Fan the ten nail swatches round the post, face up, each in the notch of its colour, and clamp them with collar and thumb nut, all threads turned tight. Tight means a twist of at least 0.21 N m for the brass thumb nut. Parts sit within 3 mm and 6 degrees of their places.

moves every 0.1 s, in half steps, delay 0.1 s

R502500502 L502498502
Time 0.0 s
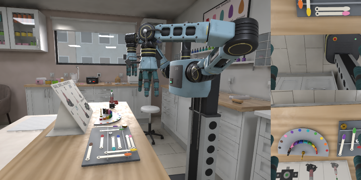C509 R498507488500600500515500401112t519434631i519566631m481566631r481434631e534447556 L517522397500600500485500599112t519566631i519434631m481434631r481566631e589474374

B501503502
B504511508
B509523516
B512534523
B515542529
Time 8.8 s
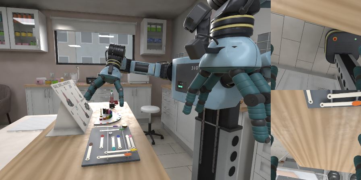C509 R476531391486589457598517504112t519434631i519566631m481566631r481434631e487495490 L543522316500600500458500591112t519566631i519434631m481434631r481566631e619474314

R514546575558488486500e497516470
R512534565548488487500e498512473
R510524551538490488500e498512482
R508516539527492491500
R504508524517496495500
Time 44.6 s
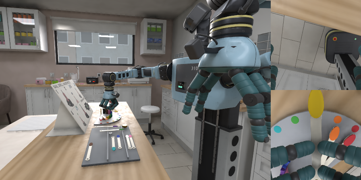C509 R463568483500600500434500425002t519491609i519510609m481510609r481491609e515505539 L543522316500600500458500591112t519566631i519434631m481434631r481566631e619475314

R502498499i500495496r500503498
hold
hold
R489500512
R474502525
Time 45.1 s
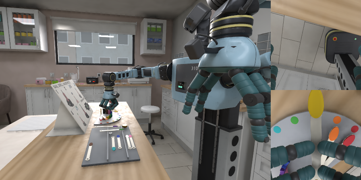C509 R462568483500600500434500425002t519491609i519510609m481510609r481491609e515505538 L543522316500600500458500591112t519566631i519434631m481434631r481566631e619475314

R462504537
R457504543
R462504537
R471502528
R484502516
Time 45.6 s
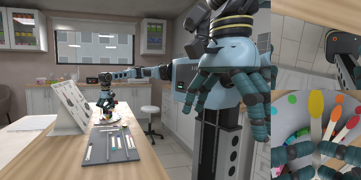C509 R455569489500600500434500425002t519491609i519510609m481510609r481491609e514506538 L543522316500600500458500591112t519566631i519434631m481434631r481566631e619475314

R494504508
R499506503
R503508501
hold
hold
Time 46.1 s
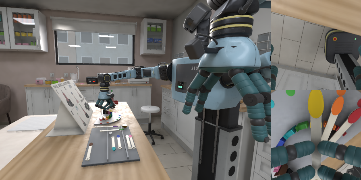C509 R454570491500600500434500425002t519491609i519510609m481510609r481491609e514506538 L543522316500600500458500591112t519566631i519434631m481434631r481566631e619475314

hold
hold
R502506499
R501512502
R501516502
R503514501
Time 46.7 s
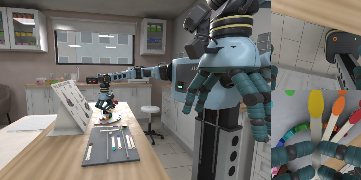C509 R454572491500600500434500425002t519491609i519510609m481510609r481491609e514506537 L543522316500600500458500591112t519566631i519434631m481434631r481566631e619475314

R502510499
hold
hold
hold
hold
R503516501
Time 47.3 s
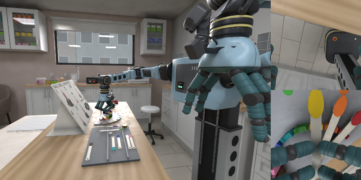C509 R454573491500600500434500425002t519491609i519510609m481510609r481491609e514507537 L543522316500600500458500591112t519566631i519434631m481434631r481566631e619475314

R503532501
R503540501e492502494
R503538501t500502499i500496498r500502499
R502526499t500501499i500499499m500499499r500501499
Rt500499500i500501500m500501500r500499500
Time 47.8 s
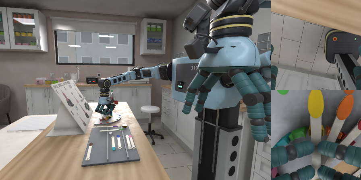C509 R454579491500600500434500424002t519491609i519510609m481510609r481491609e513507537 L543522316500600500458500591112t519566631i519434631m481434631r481566631e619474314

Rt500497500i500504500m500504500r500497500
R503500501t500495500i500505500m500505500r500495500
Ri500503500m500503500
hold
hold
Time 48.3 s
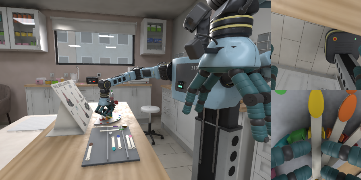C509 R454580491500600500434500425011t519486609i519514609m481514609r481486609e513507536 L543522316500600500458500591112t519566631i519434631m481434631r481566631e619474314

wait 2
R502474499
R502446499
R504418494
R511408482500496500500
R528424449500478500500
